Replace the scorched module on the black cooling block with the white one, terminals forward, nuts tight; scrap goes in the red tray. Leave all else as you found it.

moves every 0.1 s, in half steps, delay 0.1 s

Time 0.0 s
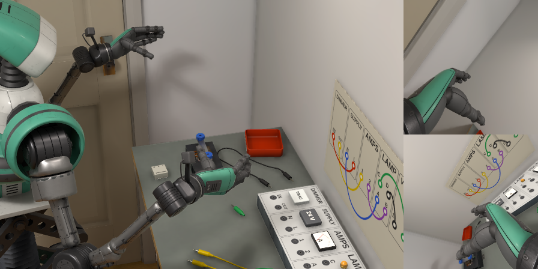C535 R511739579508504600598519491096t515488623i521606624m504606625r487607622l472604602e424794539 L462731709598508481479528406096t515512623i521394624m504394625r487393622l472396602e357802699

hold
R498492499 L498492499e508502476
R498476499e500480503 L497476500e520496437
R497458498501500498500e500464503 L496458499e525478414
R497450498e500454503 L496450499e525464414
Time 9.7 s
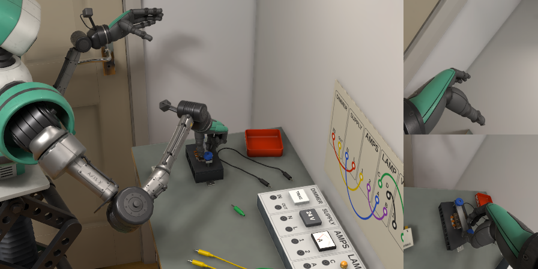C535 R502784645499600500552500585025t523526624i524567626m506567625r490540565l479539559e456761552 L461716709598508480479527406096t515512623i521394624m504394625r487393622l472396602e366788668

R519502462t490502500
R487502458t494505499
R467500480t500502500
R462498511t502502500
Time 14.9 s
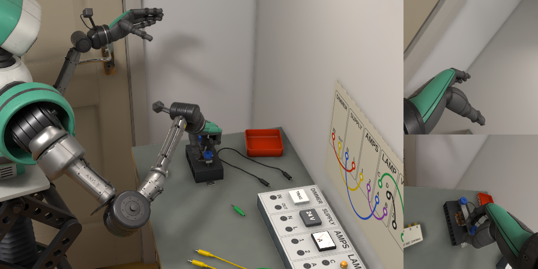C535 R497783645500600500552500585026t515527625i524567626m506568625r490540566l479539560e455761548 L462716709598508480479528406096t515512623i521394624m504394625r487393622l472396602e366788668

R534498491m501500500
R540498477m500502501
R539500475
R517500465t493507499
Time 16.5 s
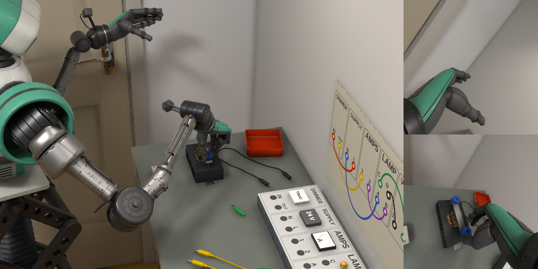C535 R505783644500600500552500585031t516521625i524567626m506567625r490540566l479539560e456760551 L461716709598508480479528406096t515512623i521394624m504394625r487393622l472396602e366788668

R483500460t499505499
R466500482t500501500
R463498509
R457500520i500493498
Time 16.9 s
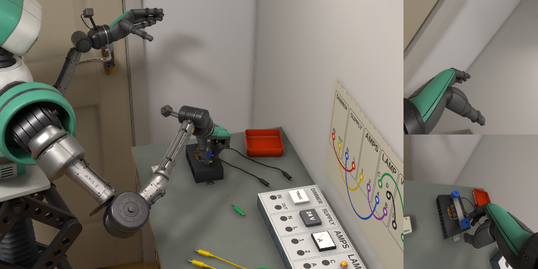C535 R502783639500600501553499585029t514527624i524574627m506567625r490540566l479539560e454759545 L462716709598508480479528406096t515512623i521394624m504394625r487393622l472396602e366788668

R461500521i499491498
R483502532i500495499m500493499
R513502540i500499500m500491498
R531500521i500501500
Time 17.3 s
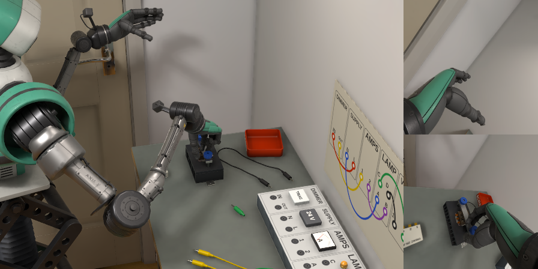C535 R497783645500600500552500585025t514527625i524565625m506568625r490540566l479539560e454761548 L462716709598508480479528406096t515512623i521394624m504394625r487393622l472396602e366788668

R536500492m501500500
R537498478m500502501
R537498475
R513500467t497507498
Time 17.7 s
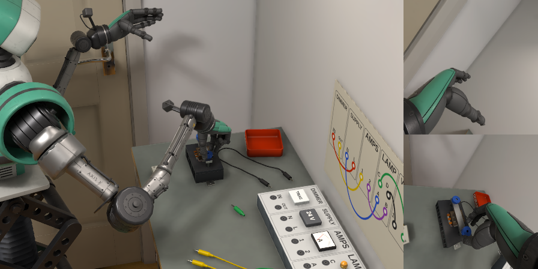C535 R504783643500600500552500585031t516521625i524567625m507567625r490540566l479539560e456760551 L461716709598508480479528406096t515512623i521394624m504394625r487393622l472396602e366788668

R485500461
R467498480t500501500
R463498509i500499500
R456502522i500493500
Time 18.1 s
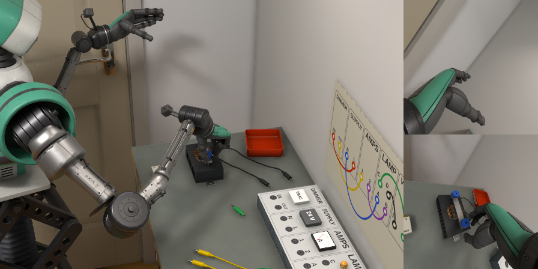C535 R502783639500600501553499585029t514527624i524575626m506567626r490540566l479539560e454759545 L462716709598508480479528406096t515512623i521394624m504394625r487393622l472396602e366788668

R461502521i500491499m500499499
R483502532m500493498
R514500541i500500499m500492498
R533500520i500501500m500497499
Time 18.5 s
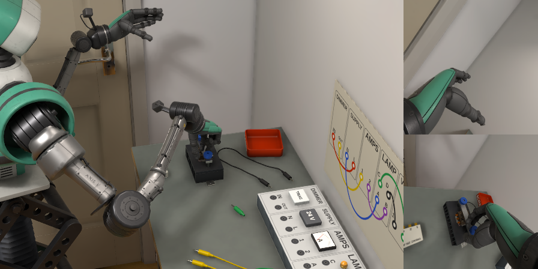C535 R497783645500600500552500585025t514527624i524565625m506568625r490540566l479539560e454761548 L462716709598508480479528406096t515512623i521394624m504394625r487393622l472396602e366788668

R534500491m500499500
R537498478m500501501
R537498475
R515500466m500501500
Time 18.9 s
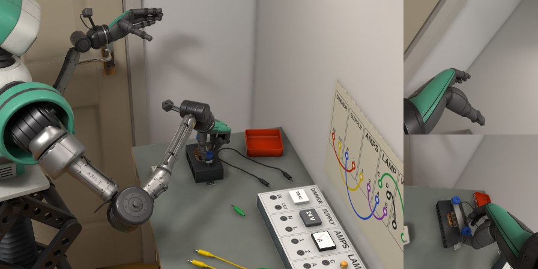C535 R504783644500600500552500585030t516521625i524567625m506567626r490540566l479539560e456760551 L461716709598508480479528406096t515512623i521394624m504394625r487393622l472396602e366788668

R486502459t499504499
R467500480
R461498508t501500500
R457500520t501499500i499493499
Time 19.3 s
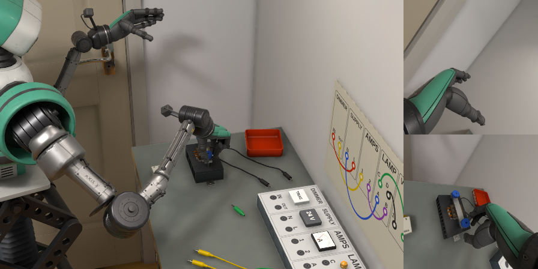C535 R502783639500600501552499585028t514527624i525574626m506567625r490540566l479539560e454759545 L462716709598508480479528406096t515512623i521394624m504394625r487393622l472396602e366788668

R460502523i499491499
R485502534i499495499m500493498
R514502541i499500500m500492498
R531500519i500502500
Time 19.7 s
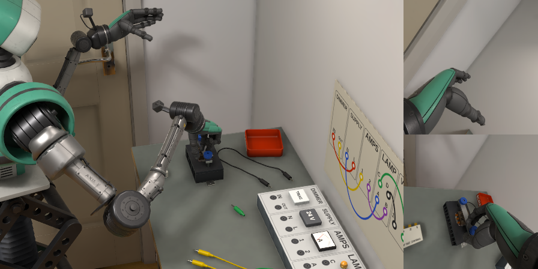C535 R497783645500600500552500585025t515526624i524565625m506568625r490540566l479539560e455761548 L462716709598508480479528406096t515512623i521394624m504394625r487393622l472396602e366788668

R534500491m500500501
R537498478
R538498476m500501500
R513500467t497507499
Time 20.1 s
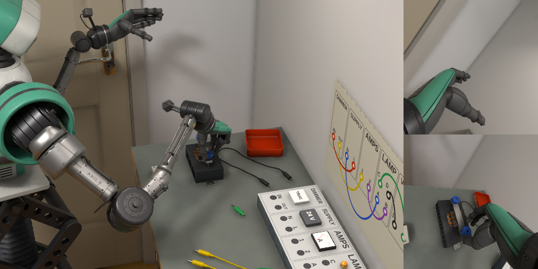C535 R505783643500600500552500585030t516521625i524567625m506567626r490540566l479539560e456760551 L461716709598508480479528406096t515512623i521394624m504394625r487393622l472396602e366788668

R483500462t498506499
R472498491t500501500
R476498525
R484500528i500495499
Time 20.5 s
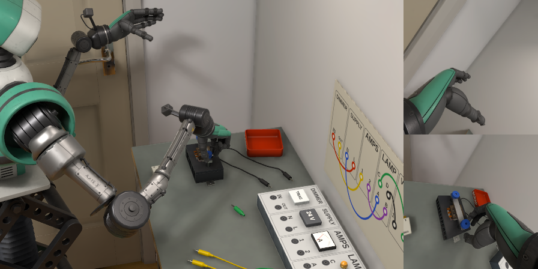C535 R503783640500600500552500585027t514527624i524571626m506567625r490540566l479539560e455759546 L462716709598508480479528406096t515512623i521394624m504394625r487393622l472396602e366788668

hold
R499500502i500499500
hold
Rt500502500i500499500m500498500
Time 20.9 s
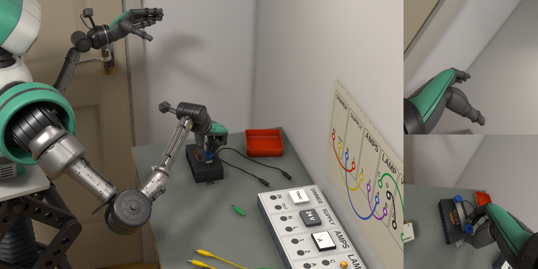C535 R501783642500600500552500585025t515527624i524567625m506567625r490540566l479539560e455760549 L462716709598508480479528406096t515512623i521394624m504394625r487393622l472396602e366788668

Rt500505500i500496500m500496500
R500500500i500496500m500496500
Rt500501500i500501500m500500499
Rt500504499i499500500m500499499r500500499l500500499
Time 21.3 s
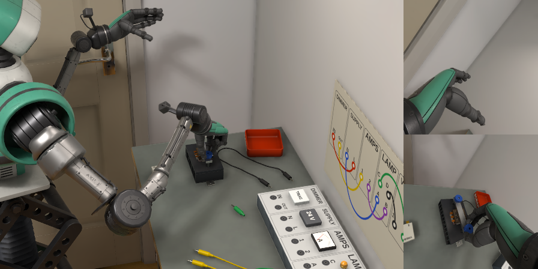C535 R501783642500600500552500585019t515530625i524563625m506565625r490540566l479539560e455760549 L462716709598508480479528406096t515512623i521394624m504394625r487393622l472396602e366788668

Rt501506498i499499499m500497499r500500497l501500497
hold
Rt500506499i500497500m500495499r500500497l501501497
Rt499504499i500498500m500496499r500500497l501500497
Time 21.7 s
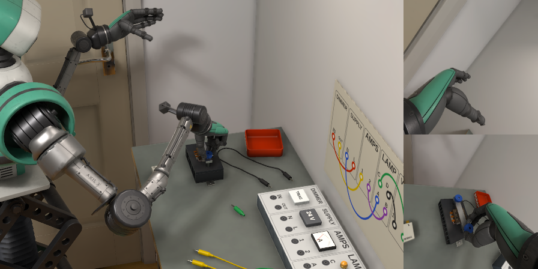C535 R501783642500600500552500585018t516531624i523564625m506565625r490540563l479539557e455760549 L462716709598508480479528406096t515512623i521394624m504394625r487393622l472396602e366788668

R498500499500496500500r500500497l500500498
R498500499500484500500l500501498
R500498500500470500500r499501498
R500496500500468500500
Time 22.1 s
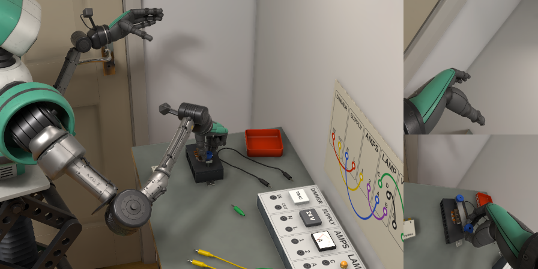C535 R501783642500600500545500589018t515531624i523563625m506565625r491540560l479540554e455760548 L462716709598508480479528406096t515512623i521394624m504394625r487393622l472396602e366788668

R500494500500472500500
R500496500500484500500i500499500r500501499
hold
hold
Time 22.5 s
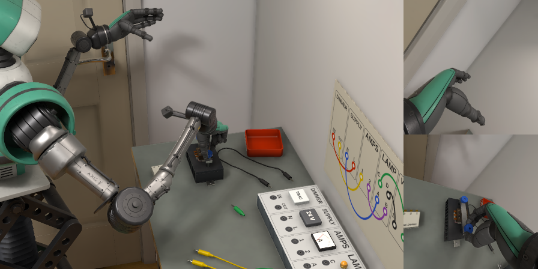C535 R501782642500600500530500595018t515531624i523563625m506565625r490541559l479540554e457759549 L462716709598508480479528406096t515512623i521394624m504394625r487393622l472396602e366788668

R498484499
R495472496
R477474480500506500500
R455484463500510500500e482482444
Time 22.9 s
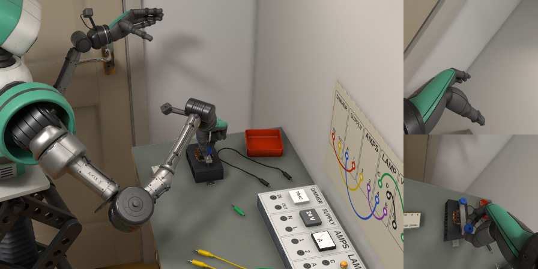C535 R500779642500600500530500595018t515531624i523563625m506565625r490541559l479540553e457758549 L462716709598508480479528406096t515512623i521394624m504394625r487393622l472396602e366788668

R437498447500514500500e468476420
R429512441502514501500t501506499r500501499l500501499e457472415
R434534448502514501500i500498499m500496498
R449554459499514502500t501507498m500495498r500501498l500501498
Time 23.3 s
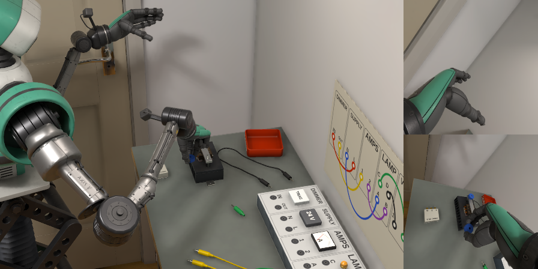C535 R487780631501600501540499592018t515531624i523563625m506565625r490542558l478541553e450753534 L462716709598508480479528406096t515512623i521394624m504394625r487393622l472396602e366788668

R470572477499514502500t500508498i500497499
R489582492499514502500t499506499
R498572499499512502500t499505499i500498500m500496499
R500554500500508500500r500500501l500499501
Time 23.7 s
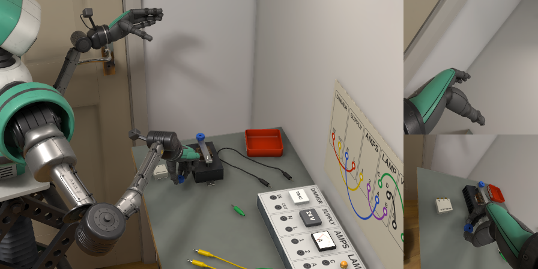C535 R481795626499600500549500587018t515531624i524563625m507564625r490543557l478542551e443752525 L462716709598508480479528406096t515512623i521394624m504394625r487393622l472396602e366788668

R500528500t500507498
R500510500t500505499
R500500500
Rl501500501
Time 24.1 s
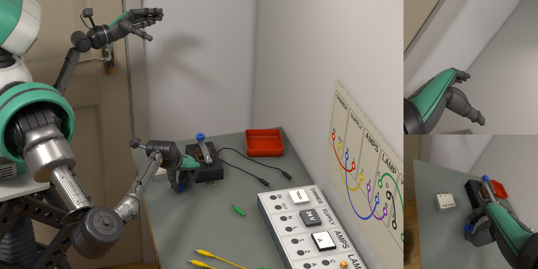C535 R482801626500600500551500586018t515531624i524563625m507565625r490542558l478541552e441755526 L462716709598508480479528406096t515512623i521394624m504394625r487393622l472396602e366788668

Rr500500501
R500502500
R500504500
R500506500
R500506500
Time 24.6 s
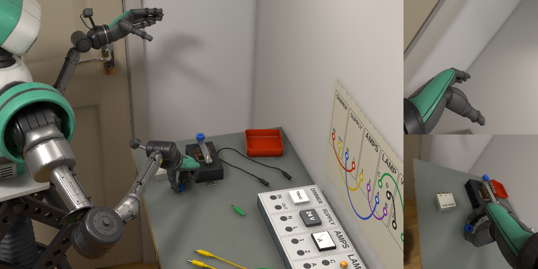C535 R482801627500600500551500586018t515531625i524562625m507564625r490542559l479541553e441755526 L462716709598508480479528406096t515512623i521394624m504394625r487393622l472396602e366788668

R500498500t500506498
hold
hold
hold
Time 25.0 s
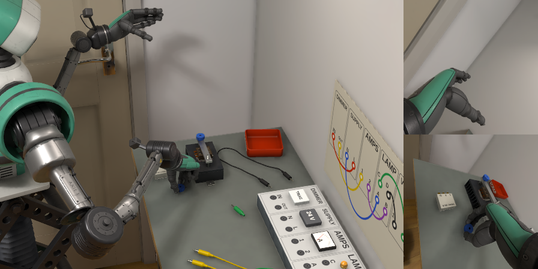C535 R482801627500600500551500586018t515531624i524562625m507564625r490542559l479541553e441755526 L462716709598508480479528406096t515512623i521394624m504394625r487393622l472396602e366788668

hold
hold
Rt500503500i500499500m500498500
Rt500499500i500499500m500499500
Ri500501500m500501500
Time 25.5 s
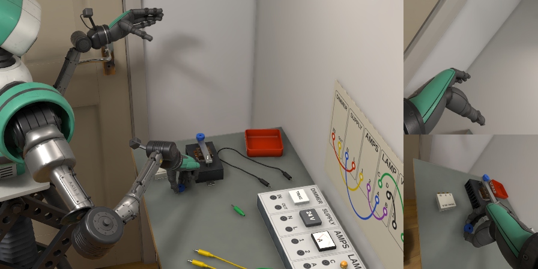C535 R482801627500600500551500586018t515530624i524562625m507564625r490542559l479541553e441755526 L462716709598508480479528406096t515512623i521394624m504394625r487393622l472396602e366788668

Rt500499500i500502500m500502500
Rt500498500i500503500m500503500
Rt500497500i500503500m500503500
Rt500493500i500508500m500506500r500500502l500500502
